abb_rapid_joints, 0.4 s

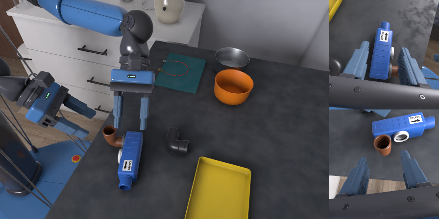R joints -31 -31 116 -32 -43 -137, 385 -127 93, 76 4 -65, 5 -100 0, 54. L joints -25 16 77 41 -74 113, 501 -135 119, 3 -71 -70, -100 -4 0, 49. Torso joints 818. Camera 617 -485 558, -7 68 -73, 99 12 2
T_ROB_R: MoveAbsJ [-30.9,-31.2,116.0,-31.8,-43.2,-136.6], vmax, fine, tool0;
T_ROB_R: g_MoveTo 54.1;
T_ROB_L: MoveAbsJ [-24.9,16.3,77.1,41.1,-73.5,112.5], vmax, fine, tool0;
T_ROB_L: g_MoveTo 49.3;
Set_torso [818.4];

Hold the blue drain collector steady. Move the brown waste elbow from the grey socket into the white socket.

T_ROB_R: MoveAbsJ [-30.1,-29.8,112.3,-32.4,-40.9,-135.8], vmax, fine, tool0;
T_ROB_L: MoveAbsJ [-25.4,16.7,74.2,41.5,-71.3,111.1], vmax, fine, tool0;
